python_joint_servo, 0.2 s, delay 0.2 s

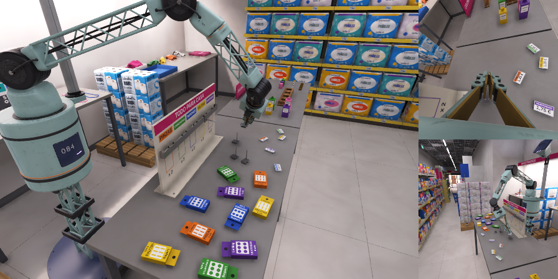R joints -29 67 75 57 51 -93, 759 662 982, -27 60 -76, 93 -5 -37, 3. Torso joints 340. Base. Camera 1067 -562 1574, -36 79 -50, 91 41 -1
arm.servo_j([-0.512, 1.170, 1.307, 0.995, 0.889, -1.629])
arm.gripper.move(0.003)
torso.move(0.340)
base.move(0.000, 0.000, 0.000)

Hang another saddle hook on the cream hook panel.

arm.servo_j([-0.447, 1.197, 1.219, 0.933, 1.309, -1.117])
arm.gripper.move(0.000)
